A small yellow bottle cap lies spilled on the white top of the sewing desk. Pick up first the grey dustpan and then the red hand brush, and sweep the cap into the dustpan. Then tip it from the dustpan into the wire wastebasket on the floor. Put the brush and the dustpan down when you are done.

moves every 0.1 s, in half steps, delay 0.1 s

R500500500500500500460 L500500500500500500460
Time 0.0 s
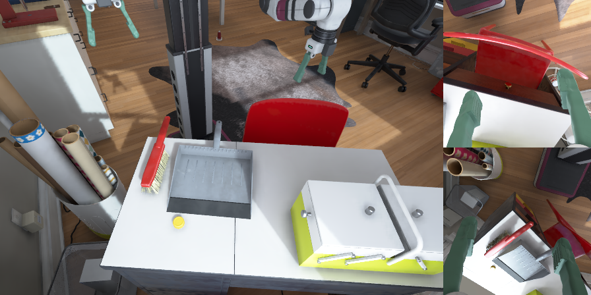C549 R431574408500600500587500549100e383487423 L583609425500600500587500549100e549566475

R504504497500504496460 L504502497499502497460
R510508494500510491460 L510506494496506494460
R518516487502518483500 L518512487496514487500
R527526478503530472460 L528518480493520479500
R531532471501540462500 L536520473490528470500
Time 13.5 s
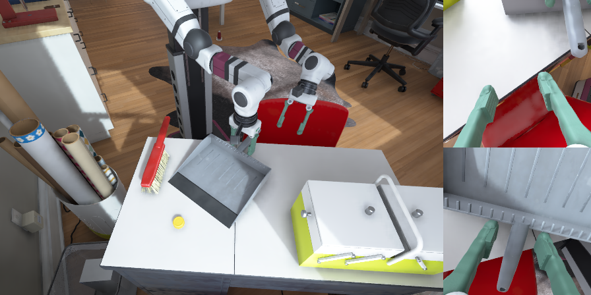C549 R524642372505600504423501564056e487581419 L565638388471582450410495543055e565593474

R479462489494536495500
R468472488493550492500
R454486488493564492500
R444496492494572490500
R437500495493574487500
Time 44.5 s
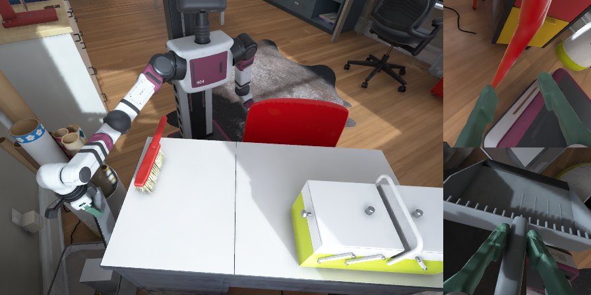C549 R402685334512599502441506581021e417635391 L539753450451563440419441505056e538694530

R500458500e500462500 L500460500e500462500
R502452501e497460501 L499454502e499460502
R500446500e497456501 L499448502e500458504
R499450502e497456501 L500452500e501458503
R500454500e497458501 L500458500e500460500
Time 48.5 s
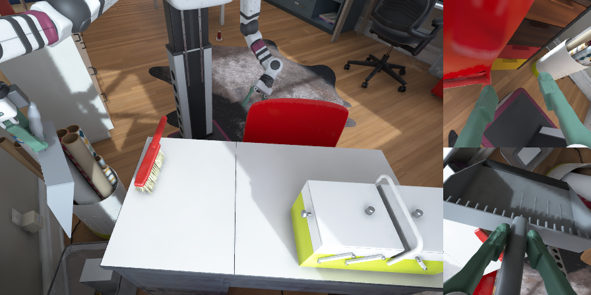C549 R402601334513599502441506581021e417550391 L539668450451563440419442505056e538609530

hold
hold
R509496496498496504500
R522498487495492509500
R542500474490484515500
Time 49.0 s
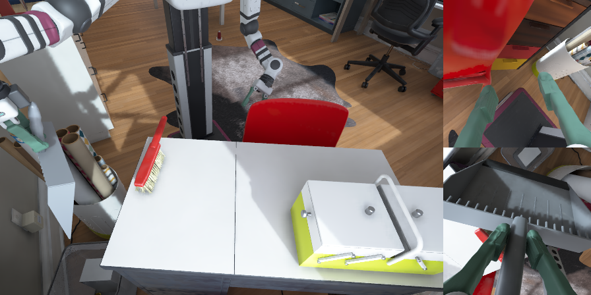C549 R404600333509600501439505579021e418552391 L539668450451563440419442505056e538609530

R562500466486478520500
R581496465483474520500
R595494467481472520500
R605494479482472518500
R609496492484470514500
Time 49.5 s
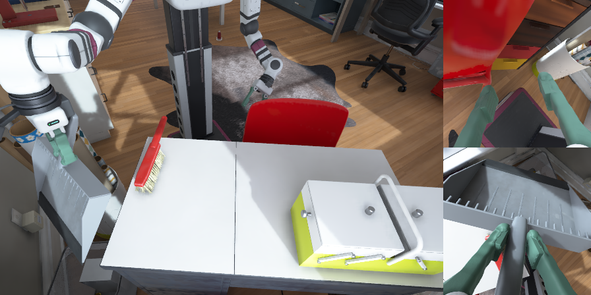C549 R427600324490598485420501561021e430564391 L539668450451563440419442505056e538609530

R612500505485470512500
R610504518488472510500
R609508528490474506500
R607508536490476506500
R604506542491478504500
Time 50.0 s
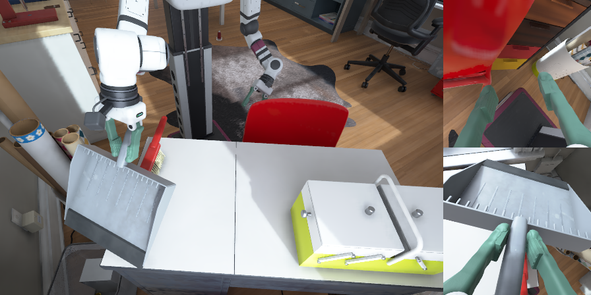C549 R458602329486594470407498538021e448578397 L539668450451563440419442505056e538609530

R602504547495478502500
R601502549494478499500
R599500548494480499500
R596504549496484498500
R591512551500486496500
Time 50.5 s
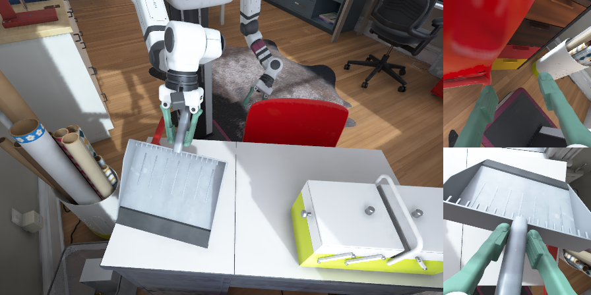C549 R486603342492592462402499519021e468585409 L539668450451563440419442505056e538609530

R576530554507488495500
R559550557515492496500
R543570557521494497500
R529584557526494497500
R515592559530494499500
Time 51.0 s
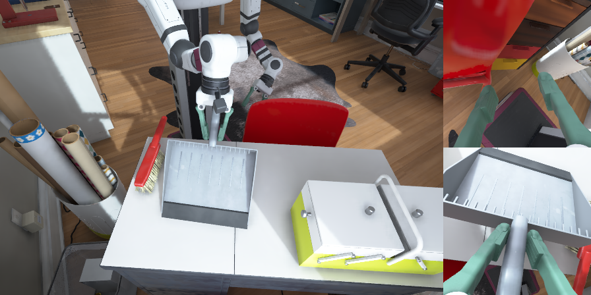C549 R502619357497597476401500511021e477589419 L539668450451563440419442505056e538609530

R506592555530496499500
R502580548526496497500
R501562543522498496500
R498548535520498497500
R496540529516498499500
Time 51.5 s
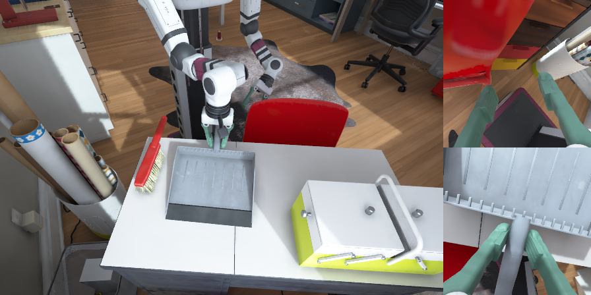C549 R503638369500600497400500509021e475593424 L539668450451563440419442505056e538609530

R496532525512500499500
R498524521510500498500
R499518515509500500500
R499512511507500499500
hold
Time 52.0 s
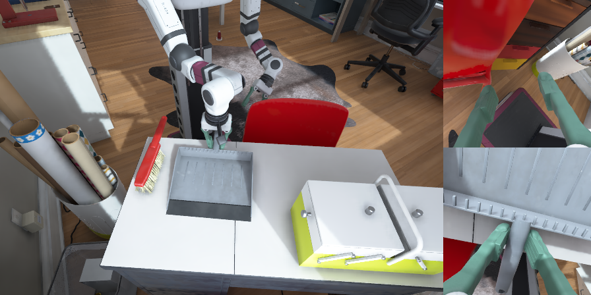C549 R502645375500600506400500508021e474595425 L539668451451563440419442505056e538608530

hold
hold
R501500498
hold
hold
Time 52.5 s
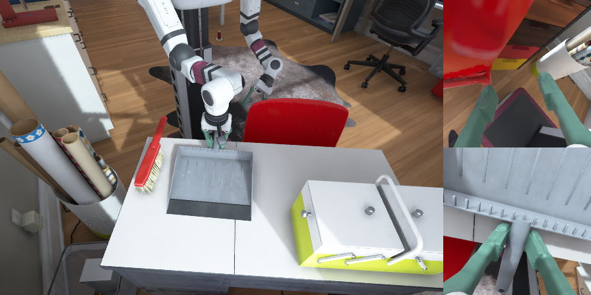C549 R503645375501600506400500508020e474595425 L539668450451563440419442505056e538609530

hold
R500500500500500500521
hold
hold
hold
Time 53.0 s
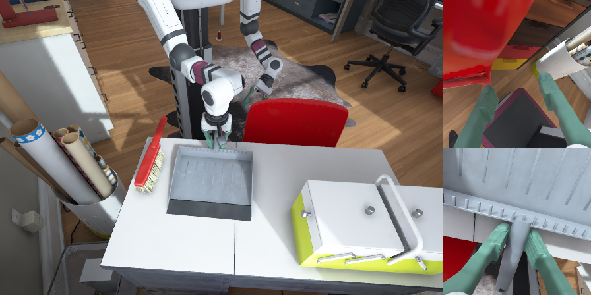C549 R503645375501600506400500508020e474595425 L539668450451563440419442505056e538609530

hold
hold
hold
hold
R500500500500500500514
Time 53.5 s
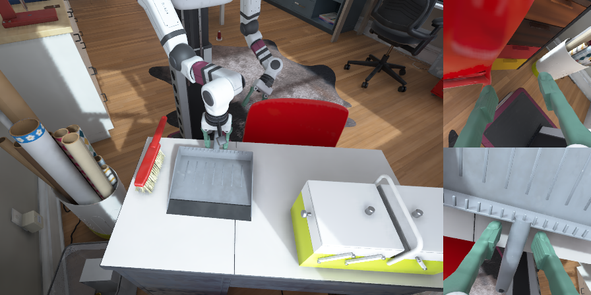C549 R503645375501600506400500508042e474595425 L539668450451563440419442505056e538609530

R499494502
R499486502497500501500
R496468494491500500500
R496448482482498500500
R490428470472498502500
